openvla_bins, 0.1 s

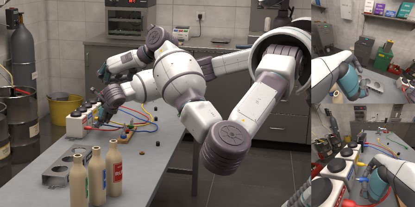R -270 107 2261, -49 80 35, 31 -21 93, 3, tips 21 42 133, 27 73 134, 9 57 77. L -144 -78 1689, -23 57 79, 94 -10 34, 14, tips 24 -34 133, 26 -82 135, 9 -55 92. Base. Camera 1586, 1 -96 -28

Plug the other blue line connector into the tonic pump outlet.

128 128 128 128 128 128 0 128 128 128 128 128 128 128 128 128 128 128 128 128 128 128 29 128 128 128 128 128 128 128 128 128 128 128 128
